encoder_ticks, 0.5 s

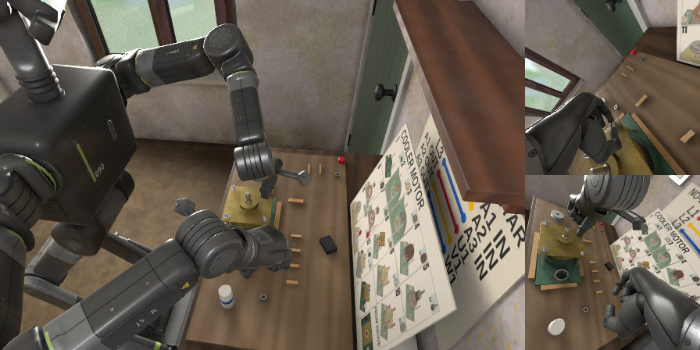R joints 98 59 -87 107 96 -60 -2, 476 -197 163, -1 -1 -100, 64 77 -1, 9, tips 18 30 106, 18 64 108, 6 43 74, -10 40 66, -21 39 60. L joints 109 3 -114 83 99 -107 151, 452 54 104, -12 2 -99, -17 -99 0, 2, tips 18 -33 106, 18 -57 108, 6 -44 71, -10 -40 63, -21 -39 57. Torso joints 290. Base. Camera 546 -530 744, -13 70 -70, 99 15 -3
3160,2723,1055,3268,3142,1369,2021,9,18,30,106,18,64,108,6,43,74,-10,40,66,-21,39,60,3285,2079,756,2988,3175,834,3768,2,18,-33,106,18,-57,108,6,-44,71,-10,-40,63,-21,-39,57,290,0,0,2048

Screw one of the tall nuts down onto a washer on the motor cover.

3160,2722,1055,3267,3143,1368,2021,9,18,30,106,17,64,108,6,43,73,-10,40,66,-21,39,60,3338,2153,738,3201,2975,987,3496,0,19,-40,103,20,-48,104,6,-44,66,-9,-40,58,-21,-39,53,289,0,0,2048
